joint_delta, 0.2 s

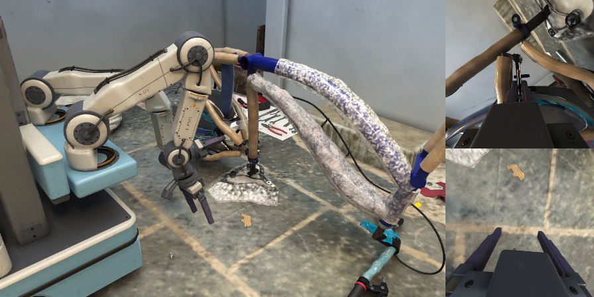R joints 23 54 146 0 -36 -23, 545 -300 145, 25 -11 -96, -1 -99 11, 80. L joints -37 82 93 37 -86 -128, 835 -55 226, 100 -1 0, 0 57 -82, 8. Torso joints 101. Camera -9 -1069 889, 57 68 -47, 76 -65 -1

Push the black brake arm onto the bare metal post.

L495491504504503497492
